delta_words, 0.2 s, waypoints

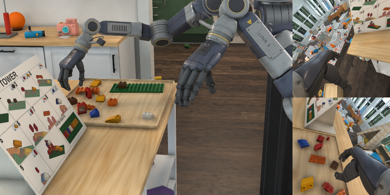R -302 538 1578, 1 100 0, -74 0 -67, 44, tips 15 17 124, 23 76 126, 7 76 125, -10 40 66, -22 39 59. L 114 385 1020, 0 100 0, 78 1 62, 96, tips 15 12 123, 21 -106 124, 4 -106 125, -13 -107 122, -28 -104 102. Base. Camera 617, -1 36 93, 100 4 0

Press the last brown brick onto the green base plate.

R left 13 down 16 near 9 cw 3t500500500m500500500r500500500l500500499 L right 0
